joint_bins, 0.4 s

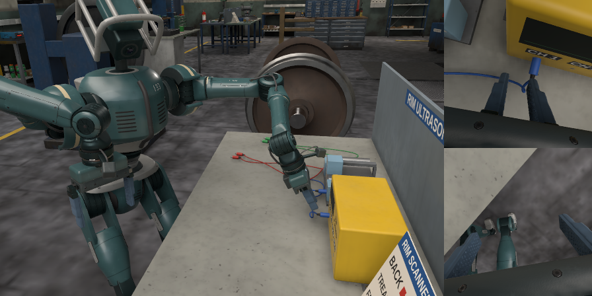R joints -29 129 30 117 -62 71 -138, 388 -284 203, 0 0 -100, 0 -100 0, 110. L joints 94 38 -112 89 -115 71 -86, 585 262 65, 37 28 -88, 58 -81 -1, 27. Torso joints 356. Base. Camera 1073 -591 633, -66 65 -38, 71 71 -2

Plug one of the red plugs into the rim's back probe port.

128 128 128 128 128 128 128 255 133 140 130 159 131 165 190 62 128 128 128 128
